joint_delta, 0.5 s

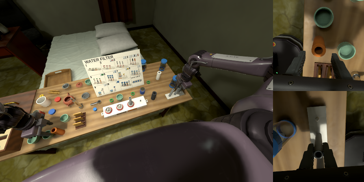R joints 96 76 -123 93 -63 0 16, 413 -460 871, 0 0 -100, -100 0 0, 17. L joints 104 81 -125 105 -69 -3 23, 386 422 902, -1 0 -100, 100 0 -1, 53. Torso joints 784. Base. Camera 121 -22 1482, 51 -17 -84, -31 -95 0

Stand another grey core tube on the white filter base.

R528517519517452501498495 L500501500500500500500500 B500500500
